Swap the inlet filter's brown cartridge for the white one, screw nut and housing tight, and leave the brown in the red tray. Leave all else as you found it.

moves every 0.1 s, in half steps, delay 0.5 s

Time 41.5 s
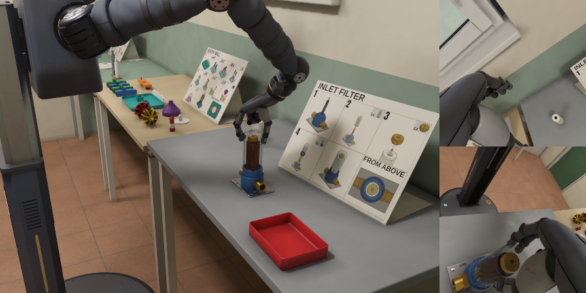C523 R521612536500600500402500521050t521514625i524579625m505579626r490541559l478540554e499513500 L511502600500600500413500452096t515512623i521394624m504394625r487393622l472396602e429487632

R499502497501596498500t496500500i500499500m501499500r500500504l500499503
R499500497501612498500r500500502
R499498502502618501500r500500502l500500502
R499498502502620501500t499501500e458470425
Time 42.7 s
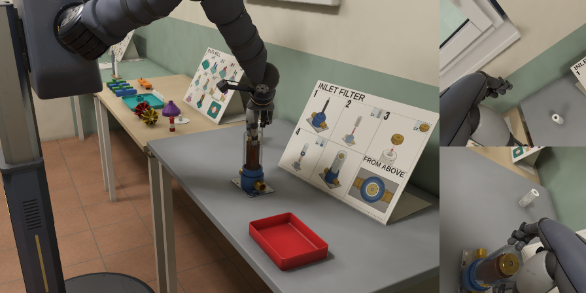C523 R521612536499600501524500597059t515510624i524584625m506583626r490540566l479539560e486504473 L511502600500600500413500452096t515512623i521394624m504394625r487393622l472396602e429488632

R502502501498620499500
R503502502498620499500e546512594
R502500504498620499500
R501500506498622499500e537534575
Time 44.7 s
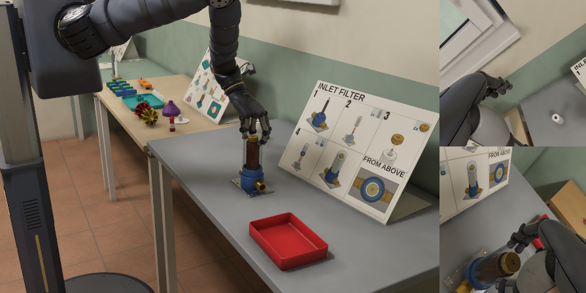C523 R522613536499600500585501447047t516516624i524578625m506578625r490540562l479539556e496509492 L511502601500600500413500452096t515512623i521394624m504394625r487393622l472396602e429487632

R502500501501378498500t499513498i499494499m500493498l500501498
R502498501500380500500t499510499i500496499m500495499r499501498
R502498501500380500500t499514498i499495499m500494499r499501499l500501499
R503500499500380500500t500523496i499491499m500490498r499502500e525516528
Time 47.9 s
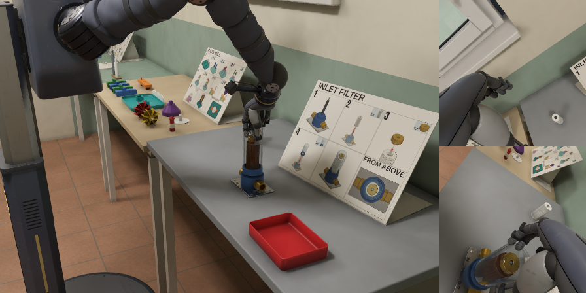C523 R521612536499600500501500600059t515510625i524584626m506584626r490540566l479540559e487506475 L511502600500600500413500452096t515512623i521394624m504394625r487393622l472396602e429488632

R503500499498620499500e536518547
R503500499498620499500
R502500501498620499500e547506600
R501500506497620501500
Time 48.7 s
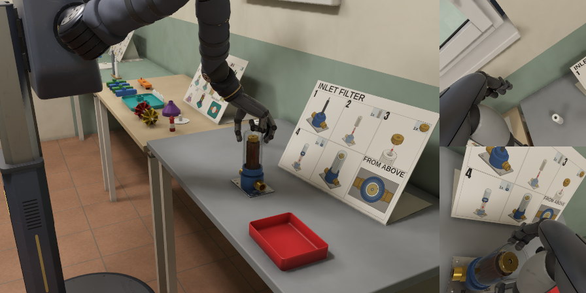C523 R521612535500600501597500477059t515510625i524584626m506584626r490540566l479540559e492505485 L511502600500600500413500452096t515512623i521394624m504394625r487393622l472396602e429487632

R501500503500574500500
R499500504501542503500t500504500i500495500m500494500e504504519
R499500502502500501500t500499500i500495500m500498500
R500500500500464500500t501513498i499492499m500491497r500500499
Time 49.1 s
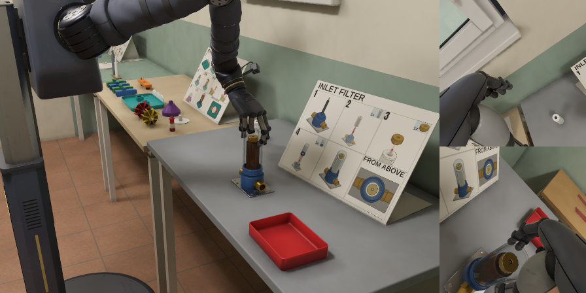C523 R521612535501600500546500411059t515510625i524584626m506584626r490540566l479540559e498511500 L511502600500600500413500452096t515512623i521394624m504394625r487393622l472396602e429488632

R500500500500428500500t503534492i498483497m500482494r500500497l500500498
R501500503500404500500t505552480i497474493m499474490e490494446
R501498503500390500500r500500497l501500497
R502498501501382498500i497472492m500473490r500500497
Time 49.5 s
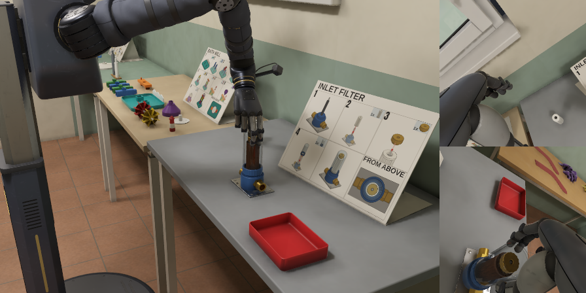C523 R521612536500600500515500401052t515512625i524579626m506579626r490540566l479540559e499512504 L511502600500600500413500452096t515512623i521394624m504394625r487393622l472396602e429487632

R502498501501378498500t504545484i498475494m501476492r500500497l501501498
R500498500500378500500t503538488i498479495m500479493r500500497l500500498e457484408
R501498503500380500500t502531493i498484497m500483496r500500497l500500498
R501498503500380500500t501522496i498488498m500487497l500500498e452486423
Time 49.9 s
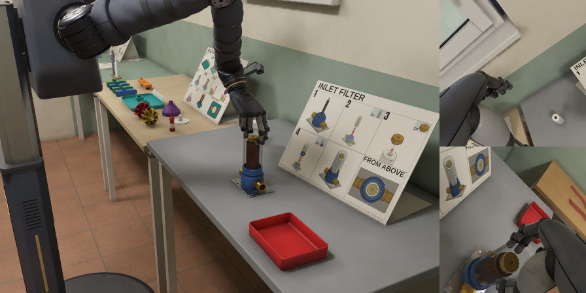C523 R521612536500600500571500430047t515515624i524578625m505577625r490540563l479540557e497510495 L511502600500600500413500452096t515512623i521394624m504394625r487393622l472396602e429487632

R499498502501378498500t500515498i499491499m501491498r500501497l500501498
R498498503501378498500t500511498i499493499m500493498l500501498
R498498503500378500500t500510499i499494500m500493499
R499498502500378500500t501516498i498492499m500491498r499502499l500501499
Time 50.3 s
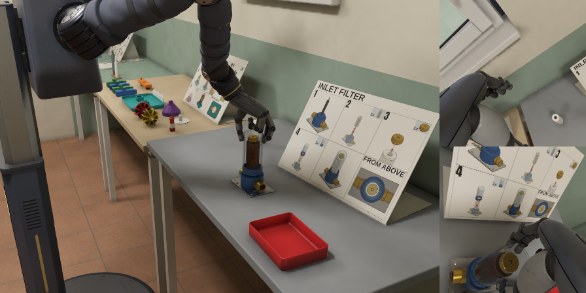C523 R522612536499600500599501511047t515515624i524577625m506577625r490540560l479540554e489507476 L511502600500600500412500452096t515512623i521394624m504394625r487393622l472396602e430487632

R497498501502378501500t502526495i498487498m500486497r499502500e526510536
R497498501501380503500t503539490i498481496m500481494
R498498499499380502500t503539489r500501500
R498498499500380500500t502536490
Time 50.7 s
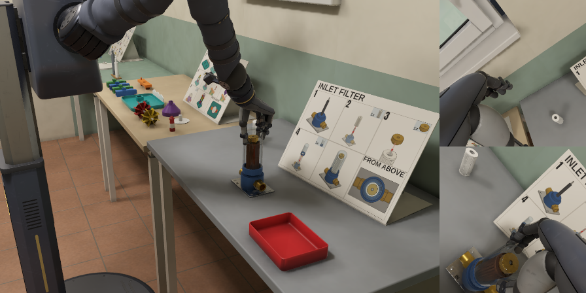C523 R522612536500600500553500585049t515513624i524578626m506577625r491541557l479541552e484502472 L511502600500600500413500452096t515512623i521394624m504394625r487393622l472396602e429487632

R497498501500380500500t502533491i498482496m500482494
R497498501499380502500t501529493i498484497m500484495r500500499
R497498501499388502500t501524495i498487497m500486496e528528571
R500496500499402502500t501520497i498489498m500489497e518528545
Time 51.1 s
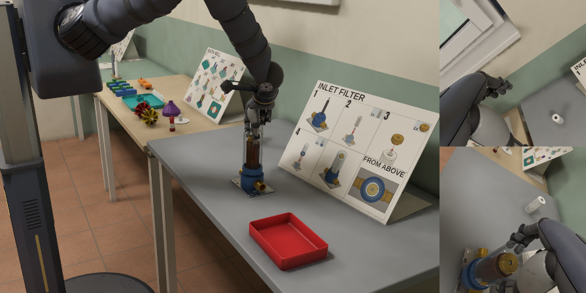C523 R522612536500600500468500595047t515515624i525577626m506577626r490543557l478542551e491506482 L511502600500600500413500452096t515512623i521394624m504394625r487393622l472396602e429487632

R500492500500426500500t501517498i498491499m501491498
R499492502500452500500t501516498i498492499
R499494502500478500500t502519497
Rt502526495i498488498m500488497
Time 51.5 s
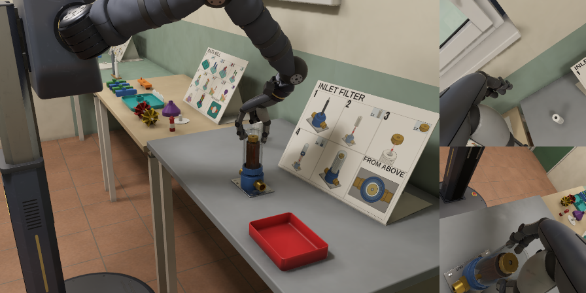C523 R521612536500600500407500537048t514514624i525577626m506577626r490543556l478542551e498512497 L511502601500600500413500452096t515512623i521394624m504394625r487393622l472396602e429487632

Rt503532493i498485497m500485496
Rt503535491i498483496m499483495
hold
R497498501t503534492i498484497
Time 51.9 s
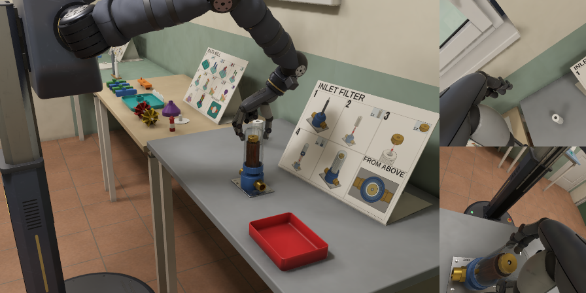C523 R522610536500600500400500498049t514513624i524577626m506577626r490543556l478542551e500513503 L511502600500600500412500452096t515512623i521394624m504394625r487393622l472396602e430487632

R497480501498506499500t503533492
R500454500498516499500
R500422500500536500500
R498400499502560501500
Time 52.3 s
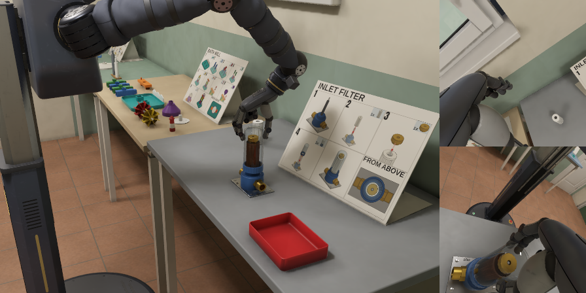C523 R522610536500600500400500498047t515514624i524577625m506576626r490543556l478542551e500513503 L511502600500600500413500452096t515512623i521394624m504394625r487393622l472396602e430487632

R498398499500572500500
R499408497500572500500
R518438488500570500500e466478439
R544474476502570501500
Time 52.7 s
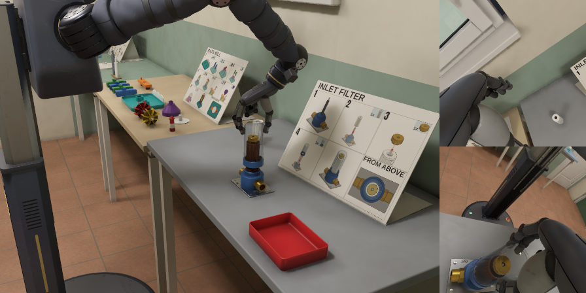C523 R522602536500600500401500511047t515514624i524577625m505576626r490543556l478542551e497508498 L511503601500600500413500452096t515512623i521394624m504394625r487393622l472396602e429487632

R567506463502578501500
R580526454500586500500
R579538451500592500500
R574546455500596500500
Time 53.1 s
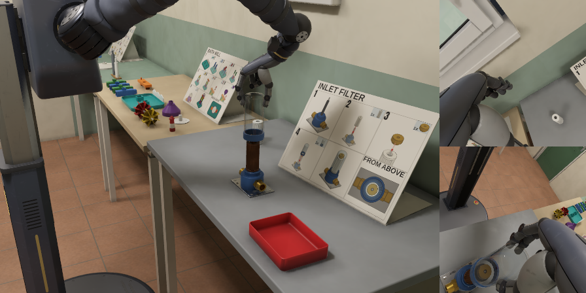C523 R523583535501600500420501560047t515514624i524577625m505576626r490543556l478542551e488498484 L510502600500600500413500452096t515512623i521394624m504394625r487393622l472396602e430487632

R566562462498596499500
R555580467498594499500
R541596477499590497500
R530606484499586497500
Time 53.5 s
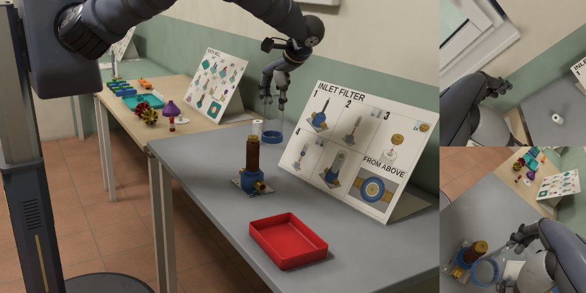C523 R538587526499600500470500595047t515514624i524577625m505576626r490543556l478542551e486502476 L511503600500600500413500452096t515512623i521394624m504394625r487393622l472396602e429487632

R515602491498570499500
R505590496498552499500
R500564500499530497500
R497540501t502530493i498485497m501485496
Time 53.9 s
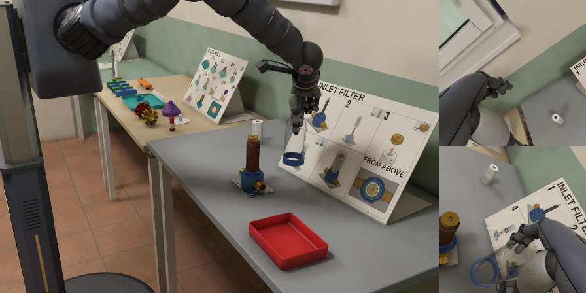C523 R551603519499600501538500593047t515514624i524577625m505576626r490543556l478542551e487507473 L511502600500600500413500452096t515512623i521394624m504394625r487393622l472396602e429487632

R497518501t501514498i499493499m501493498
R499508502t500499500i500501500m499500500
Rt500498500i500502500m499502500
Rt500498500i500503500m499503500
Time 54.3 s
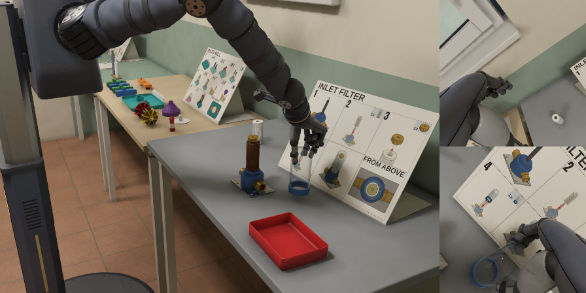C523 R553622517499600500571500570047t515514624i524577625m505576626r490543556l478542551e490515474 L511502600500600500413500452096t515512623i521394624m504394625r487393622l472396602e429487632

Rt500497500i500504500m500504500
Rt500496500i500505500m501505500r500498502l500499501
Rt500499500i499502500m501503500r500497504l500499503
R497484501500510500500t500498500i499504500m501505500r500498506l500499503
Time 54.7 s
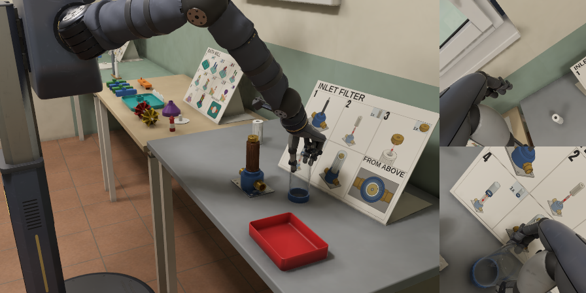C523 R553624517500600501572500570051t515511624i524578625m505578626r490543556l478542551e491518473 L511502600500600500413500452096t515512623i521394624m504394625r487393622l472396602e429487632

R499460502500526500500t500502500i499500500m500501500l501498506
R496440507500544500500
R486436510499558502500m500498500r500500505l501499505
R469444518500572500500t500505500i500495500m500495500r500500504
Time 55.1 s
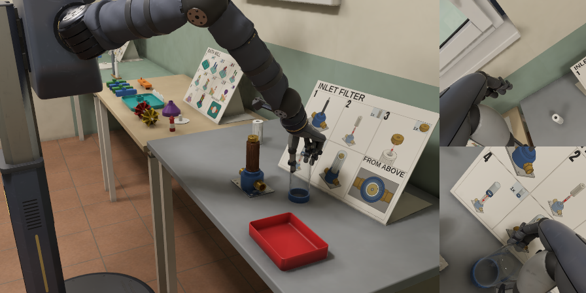C523 R553624517500600500571500570059t514508624i524583625m506583626r490541558l478541552e491518473 L511502600500600500413500452096t515512623i521394624m504394625r487393622l472396602e429487632

R454458527500584500500m500495500e492432564
R442474534500590500500t500504500i500495500m500495500e498464544
R438482536499590502500t500504500i500495500m500495500e508500517
R434488536498590503500t500504500e518528505
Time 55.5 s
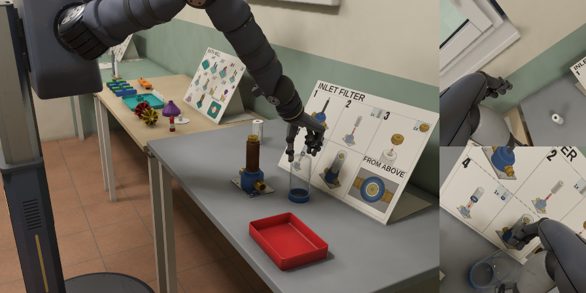C523 R552614518500600501589500546059t515510624i523583625m506584626r490540563l479539558e489504479 L511502600500600500413500452096t515512623i521394624m504394625r487393622l472396602e429487632

R434488536498590503500t500501500i500499500m500499500e528546509
R432490539499588502500t501511498i500494499m500494498r500500498l500500498e533548526
R428492544499582502500t500501500i500499500m500499500r499500500l500500499e531528551
R442506538500562500500i500501500r500500501e526524555
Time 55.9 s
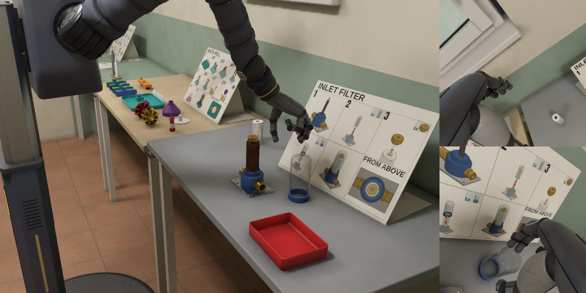C523 R541607525501600501599499484048t515515624i523577625m506578626r490540566l479539560e488496487 L511502601500600500413500452096t515512623i521394624m504394625r487393622l472396602e429487632

R465524525502538501500t500499501i500500501m501500501r500500501l500500501e523536534
R485536512502520501500t500510500i500493500m500495500e519538515
R496536502i500489500
R500526500t500505500i500494500m500494500
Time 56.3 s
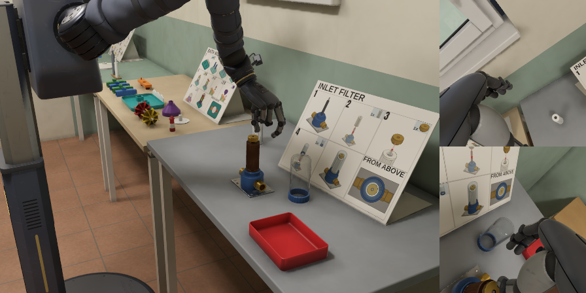C523 R526605532501600500570499429036t515522624i523572625m506573625r490540565l479539559e494504492 L511502600500600500413500452096t515512623i521394624m504394625r487393622l472396602e430487632

R500512500t500499500i500496500m500495500
Rt501502499m500499499
Rt502521494i499489497m500492497r500500498l500500498
Rt504532488i498483494m500487494r500500497l501500497
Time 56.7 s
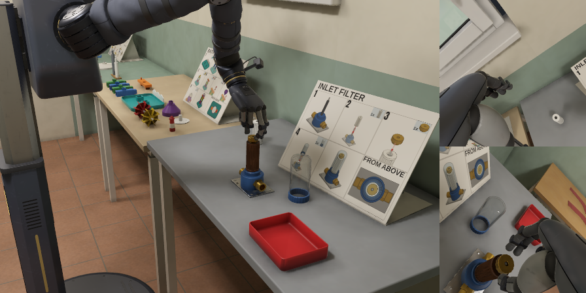C523 R521611536501600500555500417028t515526624i523568626m506570625r490540566l479539560e498510498 L511502600500600500413500452096t515512623i521394624m504394625r487393622l472396602e429487632

Rt503524492i498486495m500491496r500500497
Rt503524492i498485495m499492497r500500497l501501497
R502500501500488500500r500500497
R502500501500470500500t503522493i498487496m500494498r500500497l500500498
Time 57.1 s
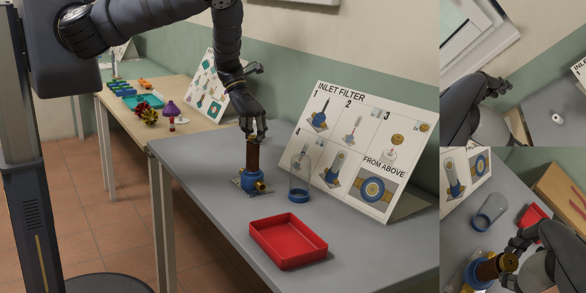C523 R521612536500600500556500417023t515528624i524565626m506566624r490540566l479539559e498511498 L511502600500600500413500452096t515512623i521394624m504394625r487393622l472396602e430487632

R500500500500442500500t503520494i498489497m500495498r500500497l500500498
R501500498500416500500t503519494l500500498
R503500499500398500500t503517495r500501497l500501498
R502500501500388500500t503516496i499489497m500496499l500501498
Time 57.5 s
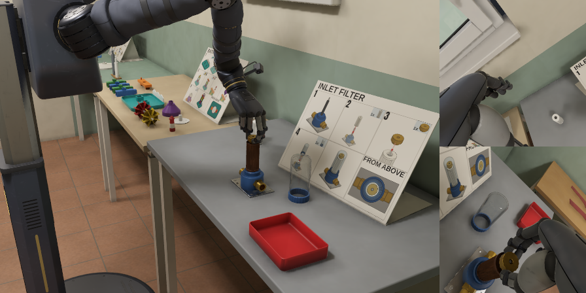C523 R521612536500600500558500419020t514529624i524564625m506564624r490540562l479540555e498511498 L511502600500600500413500452096t515512623i521394624m504394625r487393622l472396602e429487632

R502500501500382500500t503515496i499490497m500497499
R500500500500380500500t503514496i499491497r500501499l500501499e450494412
R499500502500380500500t502513497i498492498m500498500l500501499
R499500504500380500500r500501499
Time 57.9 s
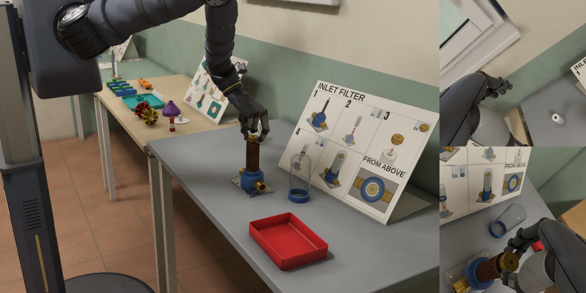C523 R521612536500600500593500462021t514528624i524565626m506564624r490540559l479540553e494508487 L511502600500600500413500452096t515512623i521394624m504394625r487393622l472396602e429487632

R499500504503380499500t501515496i498490497m500497499r499501499
R499500502502380501500t502514496
R499500502500380500500t502513496i499491497m500498499r499501499e524496544
R498500503499380502500t501513497
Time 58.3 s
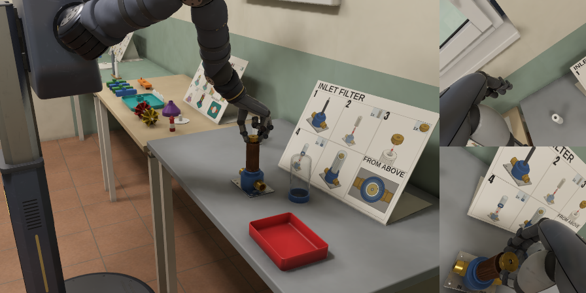C523 R522612535500600500589500546021t515528624i524565626m506564624r490541557l478541551e485506470 L511502600500600500412500452096t515512623i521394624m504394625r487393622l472396602e430487632

R497500501501380503500t501514496
R497500501501380503500t501518495i499488497m500496498r500501500
R497500501499382502500m500495498
R496500502499382502500i498487496
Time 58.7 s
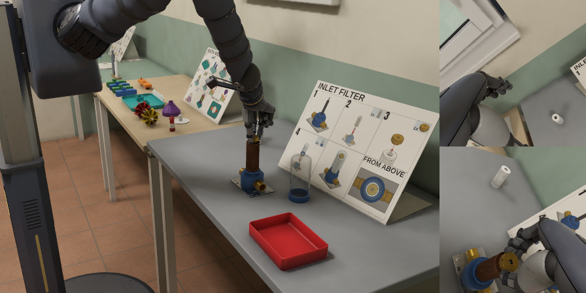C523 R522612536501600500520500598021t515528624i523565626m506564624r490542556l478542551e486502476 L511502600500600500413500452096t515512623i521394624m504394625r487393622l472396602e429487632

R496500502501386503500t502516495i498488496e530534565
R497500501501394503500t502514496i498490497m500496499e522534550
R498500499500416500500t501507498i499496499m500499499
R497500498498440499500t500501500i500501500m500501500
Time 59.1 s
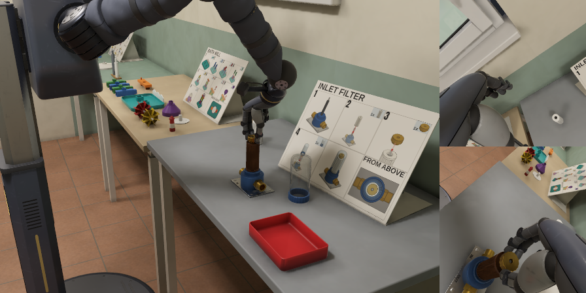C523 R522612536501600500437501578020t515529624i524565626m506564624r490543556l478542551e494508489 L511502600500600500413500452096t515512623i521394624m504394625r487393622l472396602e429488632

R498500499500478500500t500499500i501502500m500502500
R498500499500518500500t500498500i501503500m500503500
R498500499500556500500t500497500i500504500m500504500e495506453
R498500499500584500500t500497500i500504500
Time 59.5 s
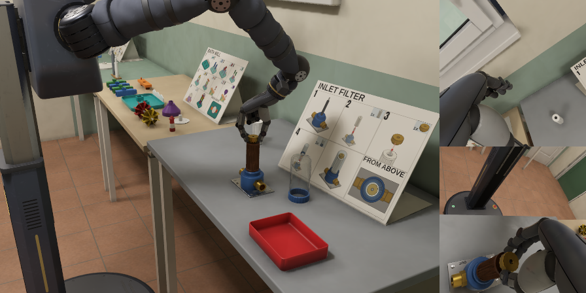C523 R522612536500600500401500513021t514528624i524565626m506564624r490543556l478542551e499514501 L511503600500600500413500452096t515512623i521394624m504394625r487393622l472396602e429487632

R498500499500604500500t500497500m500501500
R498498499500614500500i500502500r500499502l500499501
R499498502503618499500t501499500m500501501r500498503l500498504e460470422
R499498502503618499500i499500500r500498507l501497504
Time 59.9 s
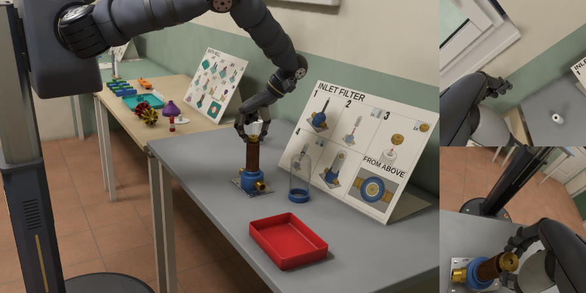C523 R522612536500600500402500520028t514525624i525569626m506567624r490543556l478542551e499514499 L511503601500600500413500452096t515512623i521394624m504394625r487393622l472396602e429487632

R500498500500618500500m501502501r500500504l501499505
R500498500500620500500r500500503
R500498500501620498500r500500502l500500503
R500500500501620498500r500500502
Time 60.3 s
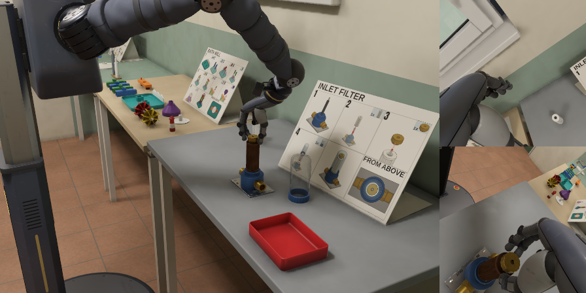C523 R521612536500600500447500585032t514523624i524572626m506569624r490542558l478541552e493510482 L511502600500600500412500452096t515512623i521394624m504394625r487393622l472396602e429487632

R502500501498618499500r500500502l500500502
R503500499497618501500r500500502e512500518
R503500499498618499500l501500501e526508536
R502500501498620499500r500499501
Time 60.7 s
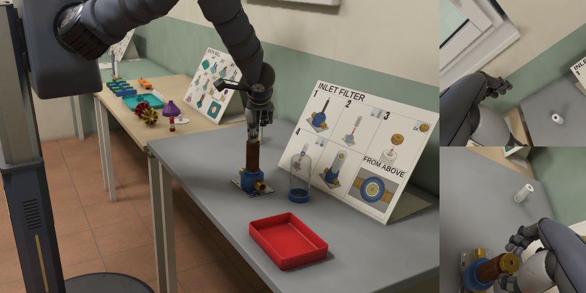C523 R521612536499600501532500595033t515523624i524571626m507571625r490541563l478539557e485503473 L511502600500600500413500452096t515512623i521394624m504394625r487393622l472396602e429487632

R502500501498620499500e545510584
R501500503498618499500t500502500i500497500m500498500
R501500506498612499500t500505500i500494500m500495500e538520584
R501500506500606500500i500494500m500495500
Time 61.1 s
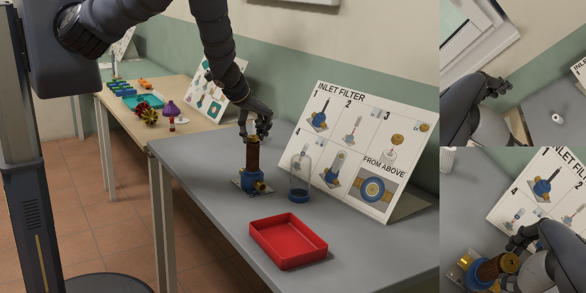C523 R521612536499600501593500536033t515523624i524571626m507571625r490541565l478539559e486503475 L511502600500600500413500452096t515512623i521394624m504394625r487393622l472396602e429487632

R501500503500586500500t500504500i500495500m500495500
R501500503499558502500t501511497i499493498m500495498
R501502503499520502500t503528490i498486495m499488495r500500497l500500498
R501500503500484500500t506538483i497481492m499484492l501500497
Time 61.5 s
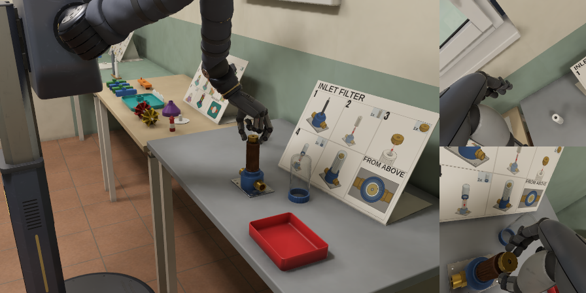C523 R521612535500600500588500452029t515524624i524569626m507569625r490540566l479539559e494506492 L511502600500600500413500452096t515512623i521394624m504394625r487393622l472396602e429488632

R502500501500446500500t506531487i498484494m499487494r500500497
R503500499500416500500t505529488i498483494r500500497l501501497
R503498499501396498500t505526490i498485495m500489495
R503498502501386498500t504522493i498487496m500491497r500500497l500500498
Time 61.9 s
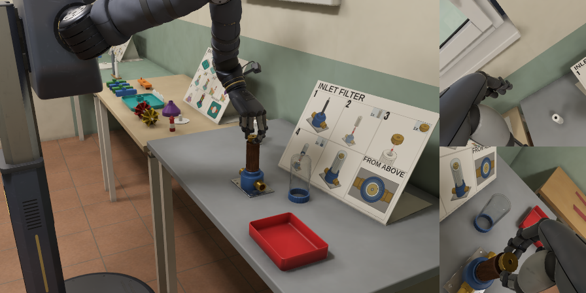C523 R521612536500600500559500419021t513529624i524565625m506564624r490540565l479539559e497509499 L511502600500600500413500452096t515512623i521394624m504394625r487393622l472396602e429488632

R502498501500382500500t504519495i498489497m500493498r500501497l500500498e457492405
R501498503500380500500t503516496i499491498m500495499l500500498
R499500504500380500500t503513497i499492498m500496499r500501497l500501498e459486442
R499500504501380498500t502510497i499493498m500498499l500501498
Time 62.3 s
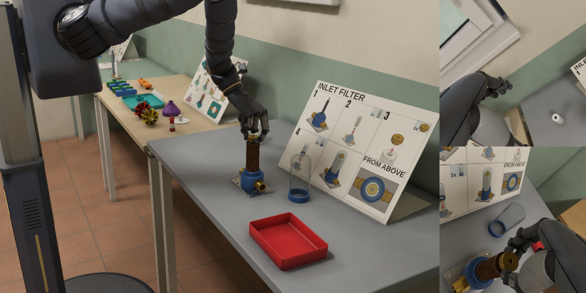C523 R521612535500600500592500462019t514529624i524565625m506563624r490540561l479540555e494506489 L510502600500600500412500452096t515512623i521394624m504394625r487393622l472396602e429488632

R499500504502380501500t501507498i499495498m500499499r500501498
R498500503502380501500t501506499i500496499m500500499l500501499
R495500504500380500500t501509498i500494499m500499500l500501500e521510523
R496500502499380502500t501515496i499492498m500496499r500501500
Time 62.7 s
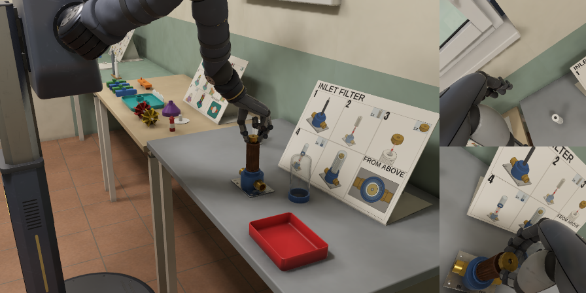C523 R522612535500600500589500546021t515528624i524565626m506563625r490541558l479540553e485504472 L511502600500600500413500452096t515512623i521394624m504394625r487393622l472396602e430488632

R496500502501380503500t502520494i498489497m500493498
R496500499501380503500t502518495i498490497m500494498
R496500499499382502500t501516495m500495498
R496500499499382502500t501513496i499491497m500496498
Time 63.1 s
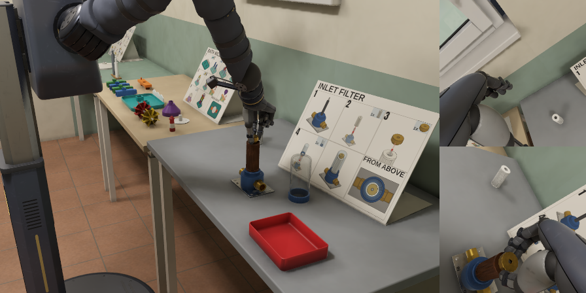C523 R522612536501600500520500598022t515527624i524565625m506564624r490542556l478541551e486503474 L511502600500600500413500452096t515512623i521394624m504394625r487393622l472396602e429488632

R496500499499386502500t501512497l500500499
R496500499499394502500t501511497i499492498m500496499r499500499e524526566
R497500498499414502500t501505499i500497500m500498500r500500499
R499500497500440500500t501500500i500501500m500501500r500500501l500500501
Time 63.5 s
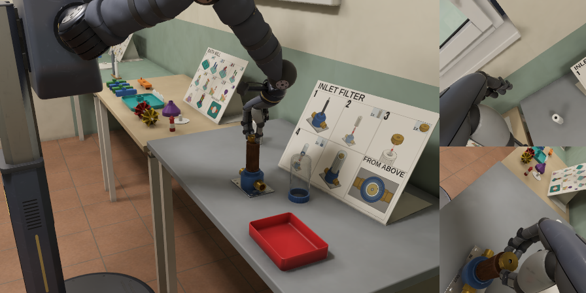C523 R522612536501600500437501578020t515529624i523565626m506563625r490543557l478542552e494509486 L511503600500600500413500451096t515512623i521394624m504394625r487393622l472396602e429487632

R499500497500468500500t500499500i500502500m500502500r500500501
R498500499500488500500t500498500i500503500m500503500e502496516
R498500499t500497500i500504500m500504500
Rt501497500
